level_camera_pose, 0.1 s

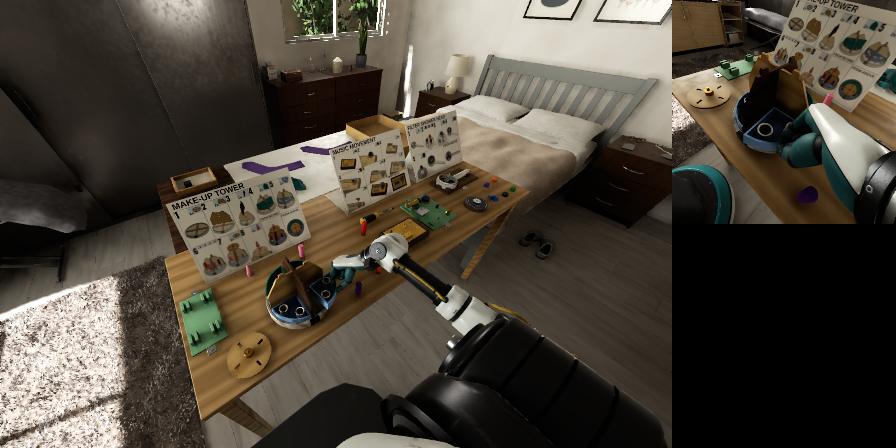R 1 651 405, -28 89 -36, -84 -5 54, 0, tips 13 42 123, 17 53 125, 7 45 63, -10 43 56, -22 41 51. Base. Head -34 43. Camera 741, 0 68 73, 100 0 0
R500663351472589464416495554000t500500500i500500500m500500500r500500500l500500500 B500500500 E500500

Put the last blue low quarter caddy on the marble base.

R496667351467588465418492557000t512532482i507468480m500499500
